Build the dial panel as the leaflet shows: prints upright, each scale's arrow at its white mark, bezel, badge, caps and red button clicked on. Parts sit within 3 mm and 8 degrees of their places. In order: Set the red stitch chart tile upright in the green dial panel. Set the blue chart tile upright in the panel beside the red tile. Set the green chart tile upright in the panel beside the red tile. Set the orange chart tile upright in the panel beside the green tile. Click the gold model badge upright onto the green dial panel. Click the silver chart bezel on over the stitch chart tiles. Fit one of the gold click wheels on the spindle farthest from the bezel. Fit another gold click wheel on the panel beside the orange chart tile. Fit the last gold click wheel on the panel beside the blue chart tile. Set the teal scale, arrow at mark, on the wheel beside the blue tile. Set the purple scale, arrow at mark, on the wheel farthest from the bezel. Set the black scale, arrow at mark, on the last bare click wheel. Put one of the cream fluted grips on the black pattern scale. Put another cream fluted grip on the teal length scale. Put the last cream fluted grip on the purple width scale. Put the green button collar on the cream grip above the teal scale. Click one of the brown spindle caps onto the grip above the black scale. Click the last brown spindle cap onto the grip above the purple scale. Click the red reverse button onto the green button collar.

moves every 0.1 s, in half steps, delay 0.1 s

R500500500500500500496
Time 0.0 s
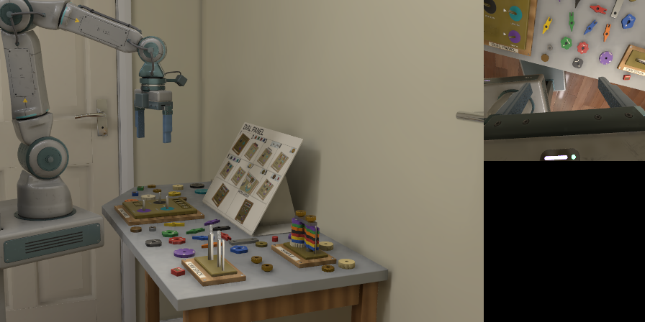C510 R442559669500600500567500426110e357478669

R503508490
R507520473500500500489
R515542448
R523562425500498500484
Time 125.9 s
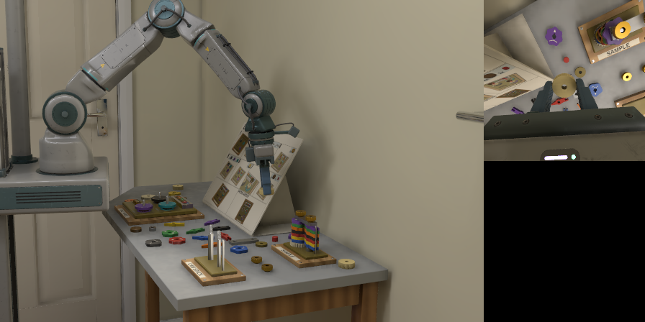C510 R512593668511599500505500400038e446474697

R400522586e449464535
R405522594e452470539
R407518598e452474541
R407514598e450474541
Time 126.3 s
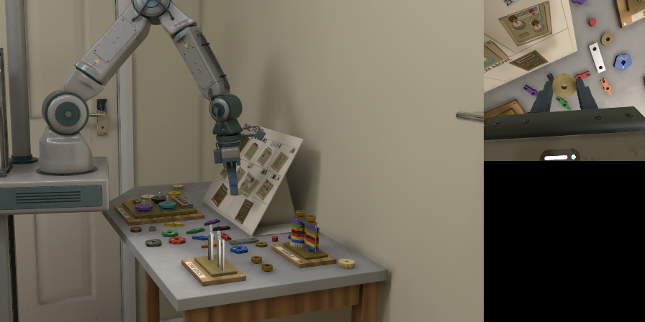C510 R491598685511599500505500400038e436467704

R407510596e448478541
R407508598e446480542
R407508600e444484544
R409508599e444488548
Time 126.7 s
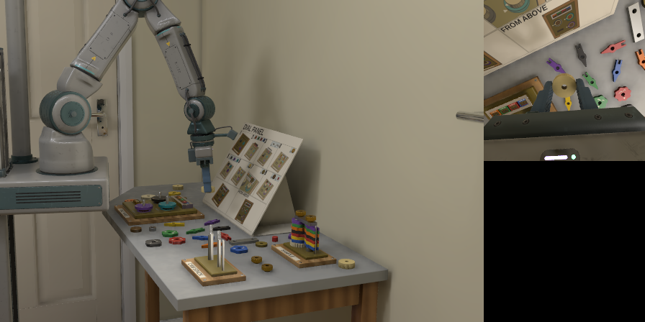C510 R473600705511599500505500400038e425463713

R409508597e443492550
R407508598500498500500e439494552
R407508598e433498555
R411510595e431502557
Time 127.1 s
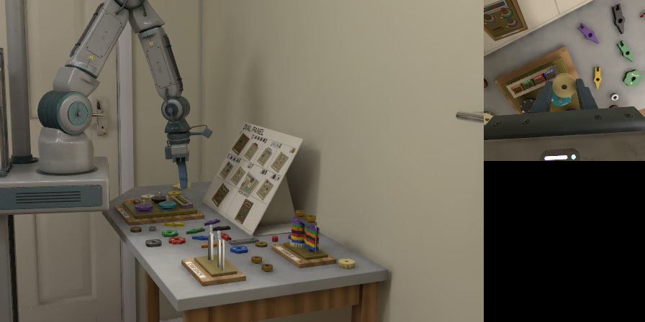C510 R454601724511599500506500400038e412462723

R422516582e445510552
R436522567e466514544
R460526542e495516529
R480524522e514514517
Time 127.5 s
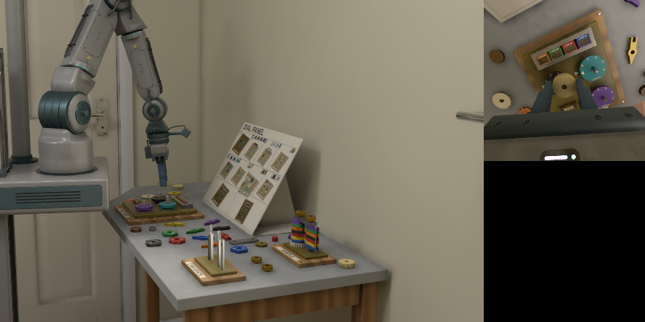C510 R439605740511599500506499400038e404464733

R495516507e517510504
Re508502499
R500500500
hold
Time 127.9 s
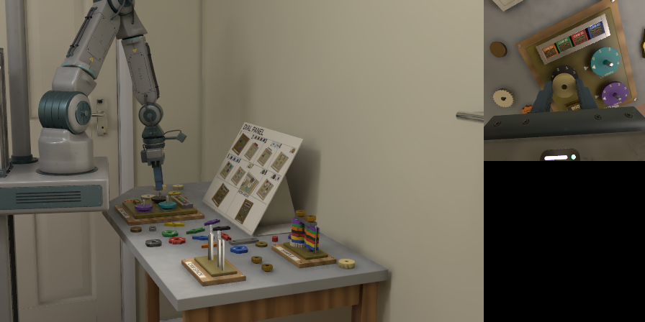C510 R438608742510599500506500400038e406465733

hold
R500504498
R500506498
R500508498
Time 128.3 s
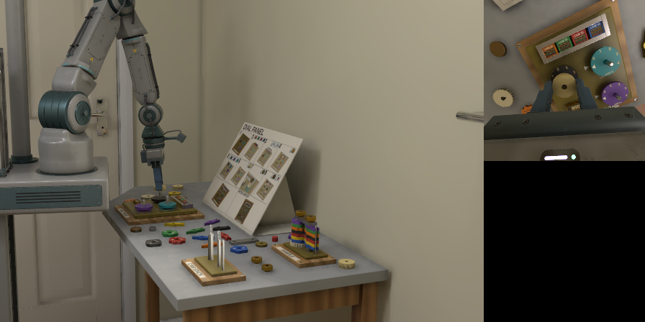C510 R437608741510599501506500400038e407466733

R500508500
R500508500
R500510500
R500518500
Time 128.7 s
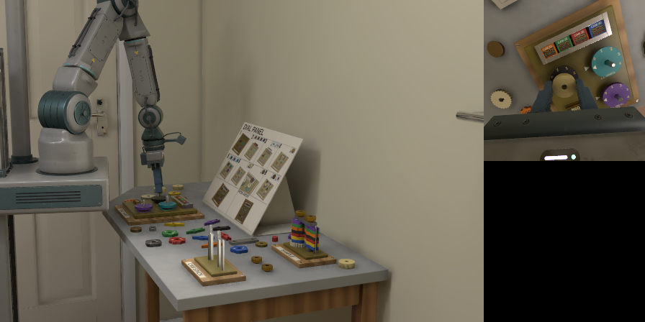C510 R438610741510599500506500400038e410467733

R500524500
R500522500
R500514500
hold
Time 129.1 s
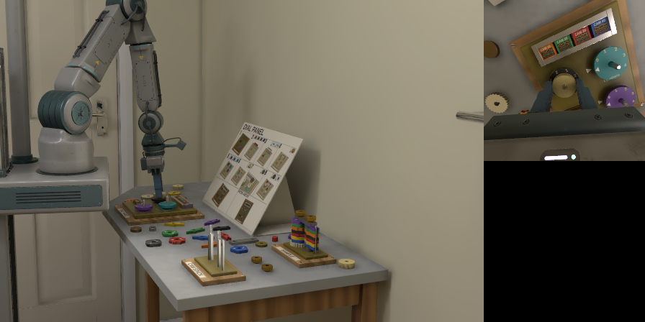C510 R438614741511599500506500400038e416469733

hold
hold
R500502500500500500510
hold
hold
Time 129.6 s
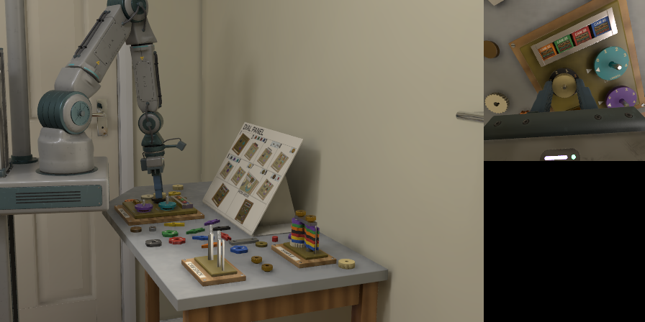C510 R437614741510599501506500400048e417470733

hold
hold
hold
R500484500500500500504
R500470500500500500507
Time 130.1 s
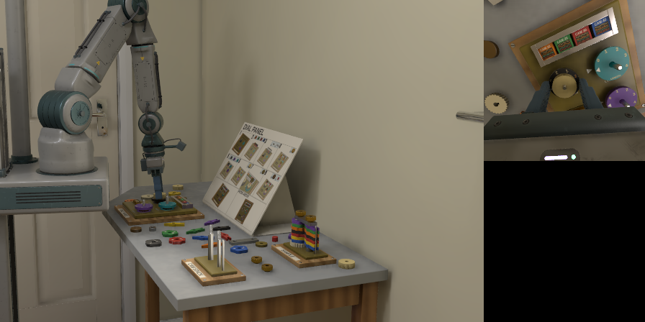C510 R438614741510599501506500400051e415469733

R500466500
R500474498
R502486498
hold
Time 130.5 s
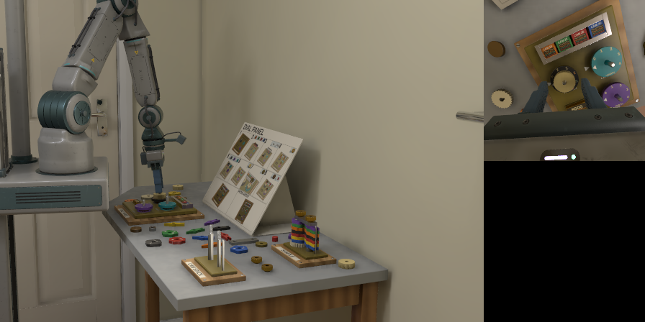C510 R438608741510599501506500400055e407466733

R500500500
hold
hold
B504500498
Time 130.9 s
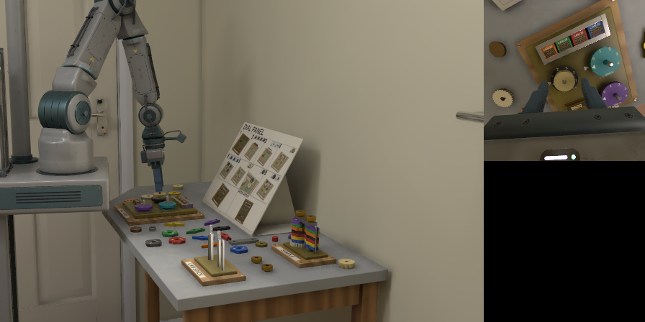C510 R438608741510599501506500400055e407466733

B516500492
B533500483
B547499474
B552498469
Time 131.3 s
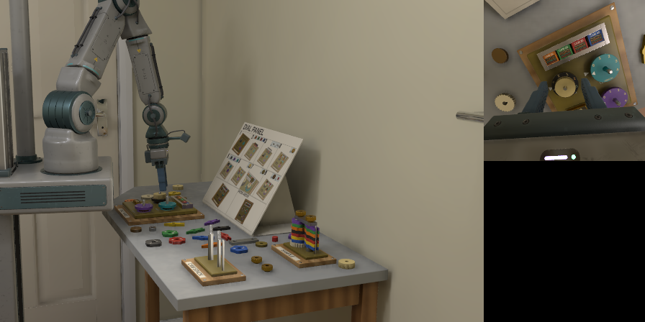C510 R446608742511599500504500400055e419466734

R502500498 B547498472
B534499482
R496498500 B516499493
hold
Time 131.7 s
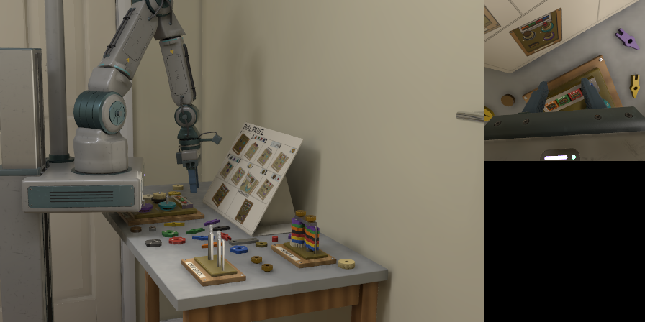C510 R468608739510599500497500400055e437466733

hold
hold
hold
hold
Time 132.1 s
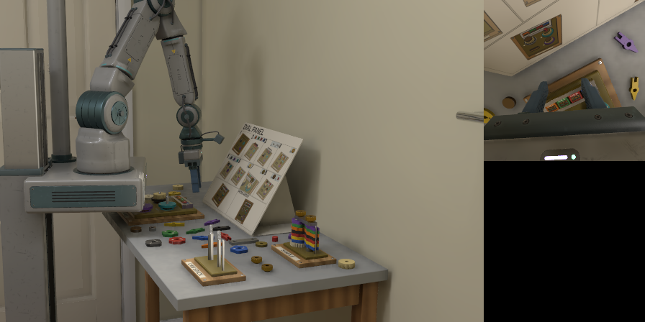C510 R467608739510599500497500400055e436466733

hold
R505482491 B500500500
R516464476
R538460440
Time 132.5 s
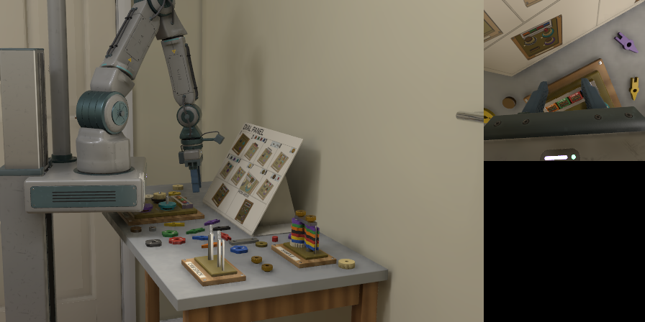C510 R468606738510599500497500400055e433463732

R563470405500498502500
R581480383
R580482379500498504500
R577482380
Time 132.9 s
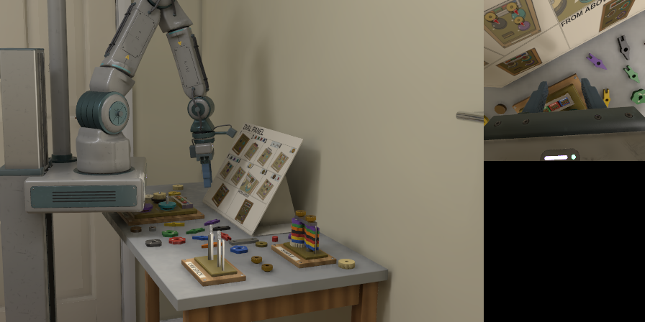C510 R481600719510600500498500400055e443460717

R579482382500498502500
R578482380498498502500e545508451
R576484378498498502500e546514455
R570490376498498502500e550518453
